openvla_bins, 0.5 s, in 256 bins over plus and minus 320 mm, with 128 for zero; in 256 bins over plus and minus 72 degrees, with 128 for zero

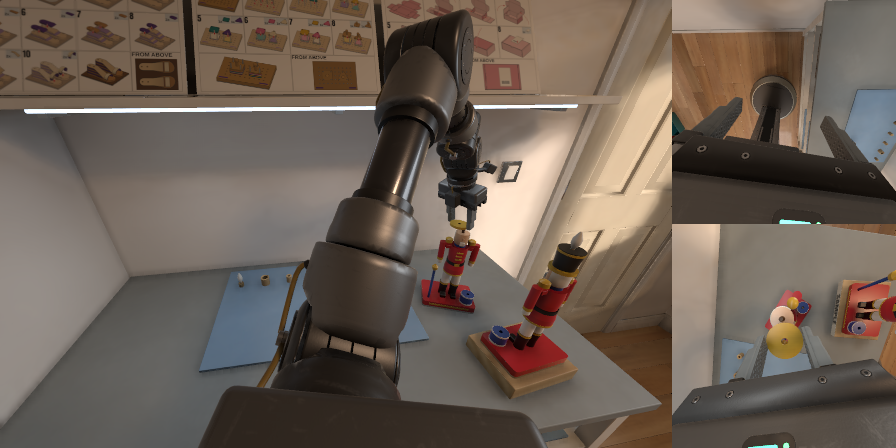R 353 -9 724, 27 77 59, 52 40 -76, 49. L -403 132 33, 0 88 47, 9 -46 88, 110. Base. Head -85 28. Camera 636, 0 -88 -47

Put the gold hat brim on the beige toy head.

136 129 134 128 128 128 91 128 128 128 128 128 128 255 128 128 128 128 128
